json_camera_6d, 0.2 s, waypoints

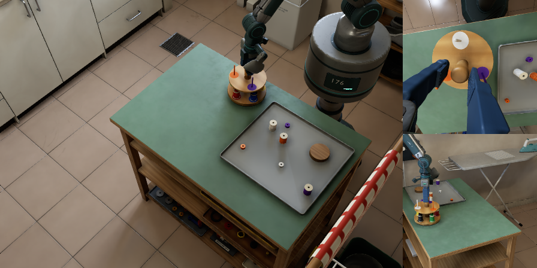R 208 -267 1843, 4 58 81, 41 74 -54, 43. Base. Camera 2331, -4 -58 -81
{"arm": {"position": [0.208, -0.267, 1.843], "rotation": [0.913, -0.351, 0.208, 0.406, 0.736, -0.541], "gripper": 0.043}, "base": [0.000, 0.000, 0.000]}

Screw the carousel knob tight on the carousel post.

{"arm": {"position": [0.216, -0.272, 1.848], "rotation": [0.608, -0.664, 0.436, 0.792, 0.475, -0.383], "gripper": 0.043}, "base": [0.000, 0.000, 0.000]}
